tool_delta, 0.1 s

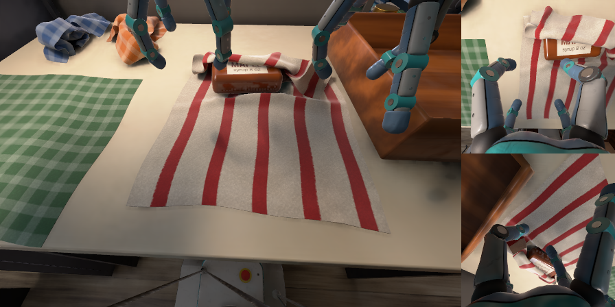R 140 115 203, 1 100 5, -100 1 5, 41, tips 0 -27 123, 96 0 108, 0 27 123, -92 0 112. L -48 103 251, 0 98 17, 73 -12 67, 88, tips 0 51 124, 50 0 123, 0 -51 124, -50 0 123. Base. Head 3 54. Camera 212, 0 81 58, 100 0 0

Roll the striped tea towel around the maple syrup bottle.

R500500500500500500501t500500500i500500500m500500500r496500496 L508526501497502500502t500501500i501500500m500499500r499500500 B500500500
